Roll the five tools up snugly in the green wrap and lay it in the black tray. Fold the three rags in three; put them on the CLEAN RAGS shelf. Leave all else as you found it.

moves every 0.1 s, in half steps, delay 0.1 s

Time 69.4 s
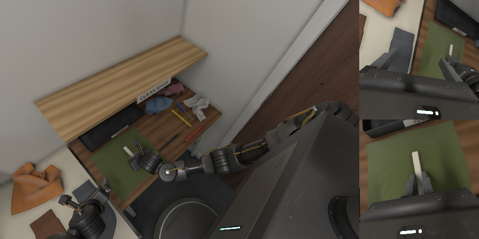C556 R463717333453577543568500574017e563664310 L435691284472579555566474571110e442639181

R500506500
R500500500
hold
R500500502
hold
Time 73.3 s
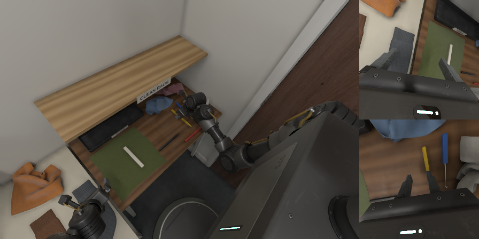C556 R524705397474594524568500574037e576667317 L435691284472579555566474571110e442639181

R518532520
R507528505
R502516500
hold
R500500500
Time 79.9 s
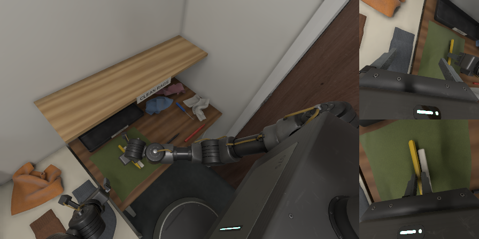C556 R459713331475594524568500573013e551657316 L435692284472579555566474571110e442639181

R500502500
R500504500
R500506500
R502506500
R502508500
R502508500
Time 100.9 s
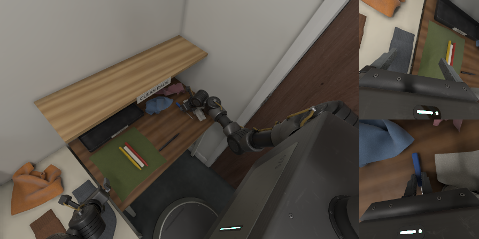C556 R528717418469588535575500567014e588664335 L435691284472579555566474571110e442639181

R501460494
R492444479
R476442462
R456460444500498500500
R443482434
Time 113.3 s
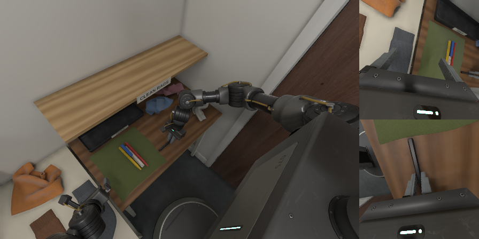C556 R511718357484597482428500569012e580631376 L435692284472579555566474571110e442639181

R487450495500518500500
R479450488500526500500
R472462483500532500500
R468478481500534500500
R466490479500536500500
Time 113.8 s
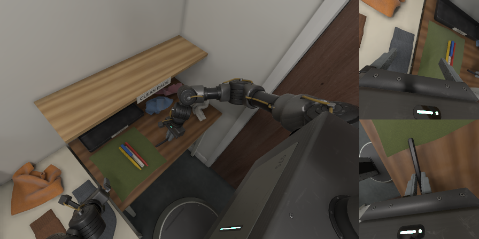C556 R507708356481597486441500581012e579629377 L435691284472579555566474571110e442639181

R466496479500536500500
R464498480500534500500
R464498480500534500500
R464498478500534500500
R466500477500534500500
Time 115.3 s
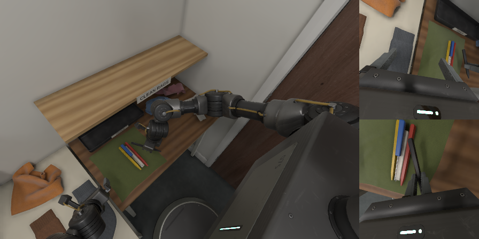C556 R479706340477597507531500595012e550634359 L435691284472579555566474571110e442639181

R466500479502534500500
R464500478500536500500
R464502478500536500500
R466506479500534500500
R472520485500526502500
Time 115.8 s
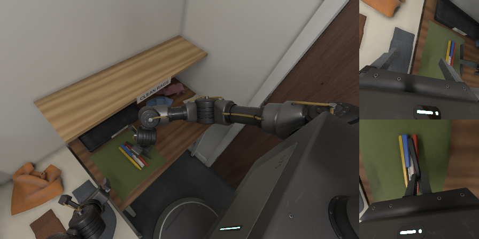C556 R470706334481597514559500581012e539634348 L435691284472579555566474571110e442639181

R479532488500520502500
R489536495
R498530498500504500500
R500518500
hold
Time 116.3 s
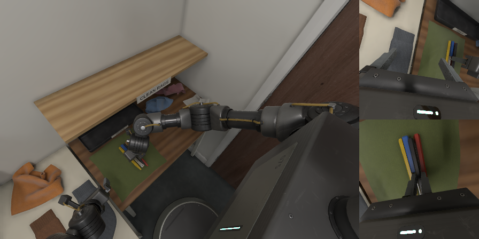C556 R466713333482597516568500573012e537635344 L435692284472579555566474571110e442639181

hold
hold
hold
hold
hold
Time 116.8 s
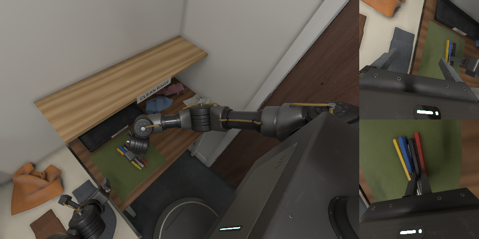C556 R466713332482597516568500573012e537635344 L435692284472579555566474571110e442639181

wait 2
R500502500
hold
R500502498
R500502498
hold
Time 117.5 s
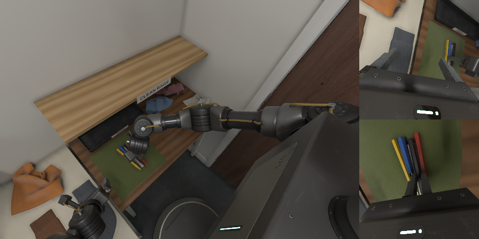C556 R466714332482597516568500573012e537635344 L435692284472579555566474571110e442639181

hold
hold
R502500500500500500510
R502500500500500500506
R500500500
hold
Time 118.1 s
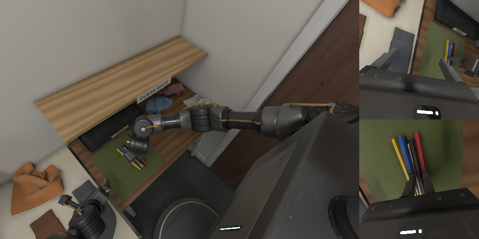C556 R466714332482597516568500573022e537635343 L435691284472579555566474571110e442639181

hold
hold
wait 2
R504486500502500504503
R508472499505500506512
R516458502509496509500
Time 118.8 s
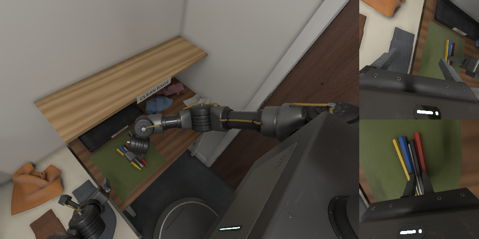C556 R466712332481597517568500574018e537636344 L435692284472579555566474571110e442639181

R527452509511494513519
R534458515511492513500
R534470519509490511503
R528480515507490509500
R519488512507494505500
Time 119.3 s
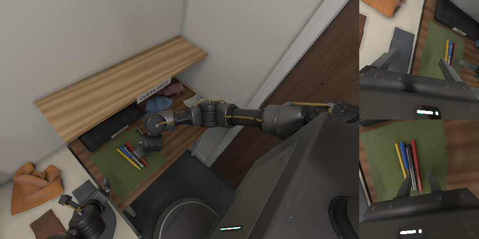C556 R474702335469592524562501578040e548639353 L436691284472579555566474571110e442639181

R511494505
hold
R500500500500500500500
hold
hold
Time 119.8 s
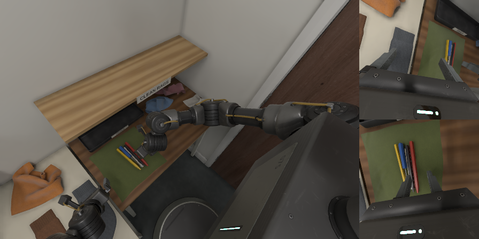C556 R475701336468591525561500579040e549639354 L435692284472579555566474571110e442639181

R502500500
R501502494496498500500
R503504486492494501500e518516496
R505506475486490501500e529530489
R507506469482488504500e541540486
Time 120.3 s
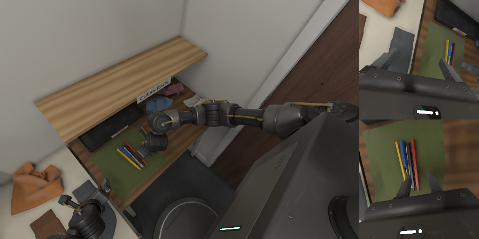C556 R475702333467592519558504581040e552642353 L435692284472579555566474571110e442639181

R509504469479484506500e552546483
R509502475477482510500e564550479
R514498484478482516500e578556476
R520496502482484520500e589556471
R527494523487486526500e599556464
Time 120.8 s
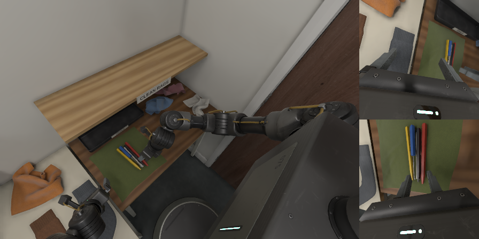C556 R478703328458591499546523586040e564651348 L435692284472579555566474571110e442639181

R537494548495488527500e607550461
R552496571503492528500e612546456
R566496590513494527500e614536456
R579498600521498524500e614528454
R591498607526500519500e610518454
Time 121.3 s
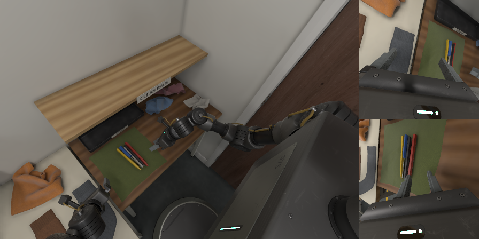C556 R490701343439579495532531590040e590663338 L435692284472579555566474571110e442639181

R599496606532500515500e602512455
R601494600533500511500e592506458
R595494587533502505500e579500464
R582492572528502501500e563496469
R564492554522502500500e548496477
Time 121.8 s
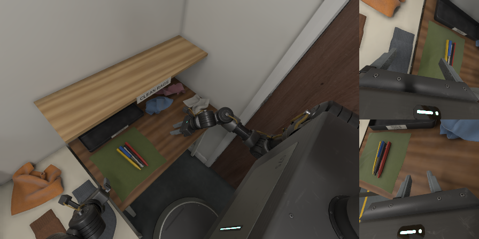C556 R514700368433572514530509595040e614666329 L435691284472579555566474571110e442639181

R544494536516502500500e530498483
R522498518e515500490
R507500505504500500500e504500496
R500500502
hold
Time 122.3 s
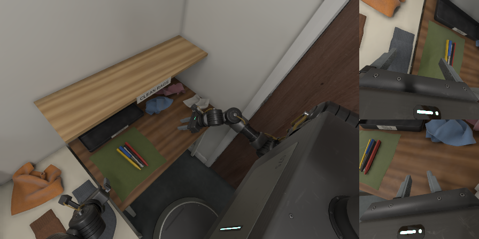C556 R522699374433571522530500595040e621665325 L435691284472579555566474571110e442639181

hold
L510502515496500500495
L521506532494500501486
L536512553490502499500
L545514568486502497491
L550514575482502498500
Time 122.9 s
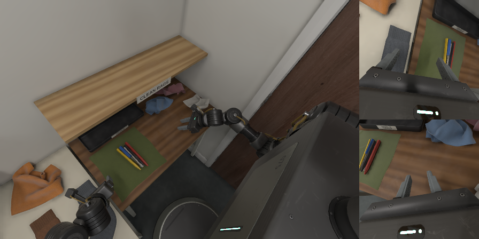C556 R522699374433571522531500595040e621665325 L440693291473582551566478571090e443644195

L550516575482500500490
L550516575482500500500
L550516575482502500491
L550514575484502500500e538498631
L552516575484502500491e541490622
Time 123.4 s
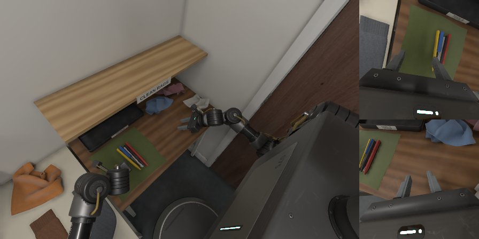C556 R522699374433571522531500595040e621665325 L453697310474588538567488573068e451648228

L552516575484500498500
L550516575482500498492
L550514573484502498500
L550514573486502497493
L550518573487500493500
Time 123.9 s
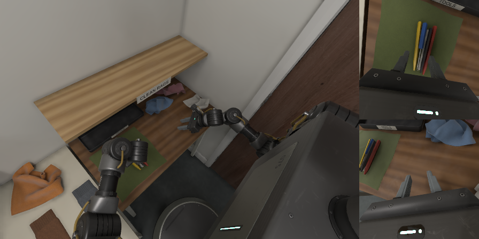C556 R522699374433571522531500595040e621665325 L466701329475594526568498574044e463642255

L550520575487500491494
L550524575489500489500
L545528570491500489500
L531540551493500491500
L519550530
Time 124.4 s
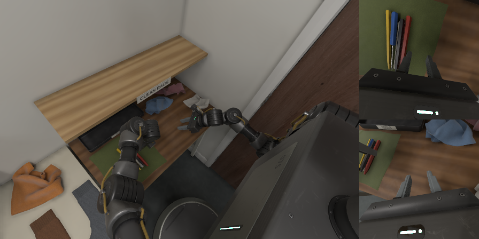C556 R522699374433571522531500595040e621665325 L478708347483597515568501574037e477632275

L507546511500500498500
L500534504
L498518500
hold
hold
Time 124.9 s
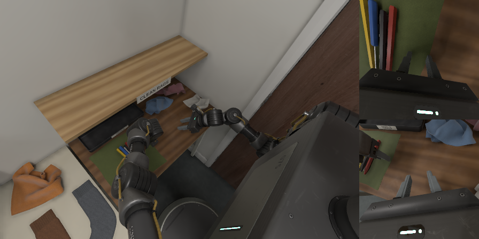C556 R522699374433571522531500595040e621665325 L480716350485598514568501574037e481631278

hold
L500502500
L500504500
L500506498
L498508498
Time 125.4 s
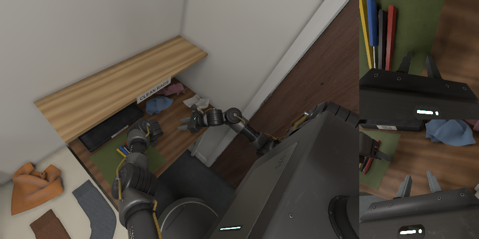C556 R522699374433571522531500595040e621665325 L480717350484598514568500574037e481631277

L498508498
L500508500
L500508500
L500508498
L500500498500500500497
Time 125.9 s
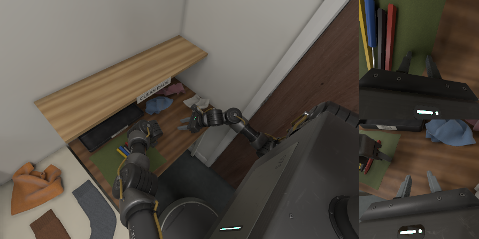C556 R522699374433571522531500595040e621665325 L479718350485598514568500574037e481631278

hold
hold
L500500500
hold
hold
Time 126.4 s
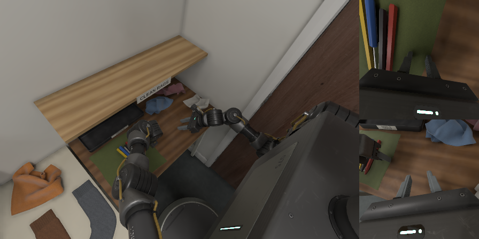C556 R522699374433571522531500595040e621665325 L479718350485598514568500574034e481632277

hold
L500500500500500500503
hold
L500502500
L500504500
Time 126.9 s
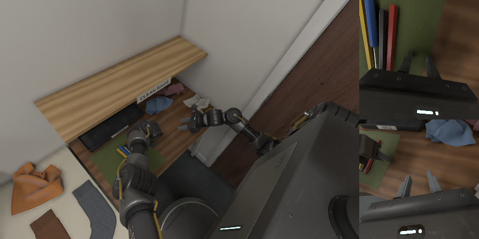C556 R522699374433571522531500595040e621665325 L479718350485598514568500574037e481632277

L500506498500500500497
L500506498500500500494
L498506496
L495506494500500500495
L493506493
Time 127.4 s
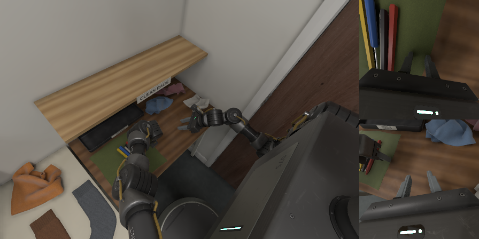C556 R522699374433571522531500595040e621665325 L479718350485598515568500574027e481632277

L495506492498500500495
L495506492
L495506494498500500494
L493506493
L493506493500500500495
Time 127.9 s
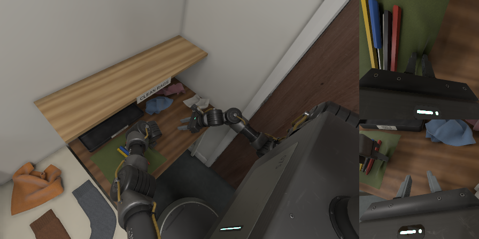C556 R522699374433571522531500595040e621665325 L478718349485598514568500573016e480632276

L493506493
L495506492500500500497
L495506492
L495506492
L493506493
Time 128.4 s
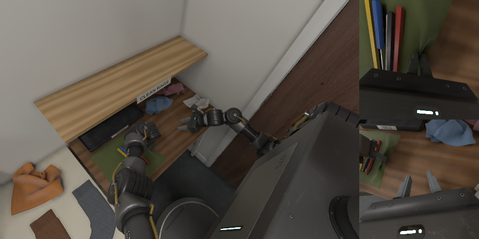C556 R522699374433571522531500595040e621665325 L477718347485598515568499573008e478634275

hold
L495506494
hold
hold
hold
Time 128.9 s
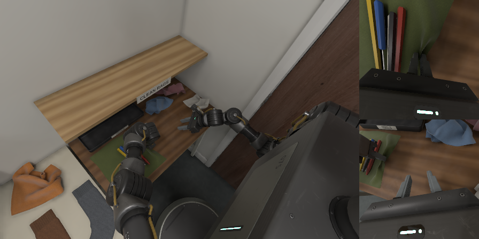C556 R522699374433571522531500595040e621665325 L477718347485598515568499573008e478634274

hold
hold
hold
hold
hold
hold
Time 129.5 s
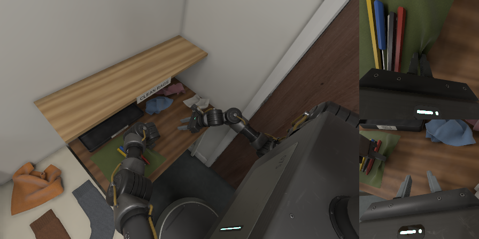C556 R522699374433571522531500595040e621665325 L477718347485598515568499573008e478634274

hold
L498504498498500500512
L500502498
L500502500
hold
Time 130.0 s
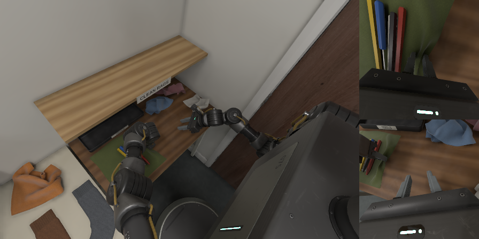C556 R522699374433571522531500595040e621665325 L477718347485598514568500573020e478633275

hold
R493502489500502496500 L500492502502502502504
R485506473497504494500 L500482504505502506510
R475508454495506490500 L495472511509506509500
R470510443495506486497 L490468517511508511500
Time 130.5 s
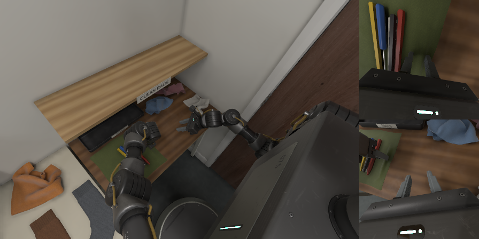C556 R520700369436573522533500595040e618667322 L477715348482597517569500572030e476634273

R465510437494508484500 L481472526513510511500
R465512437494508484500 L473484533513512511500
R465514437492508485500 L468494538513512511500
R465514437492508485500 L468496538513512511503
R466512439494508484500 L465494536513512511500
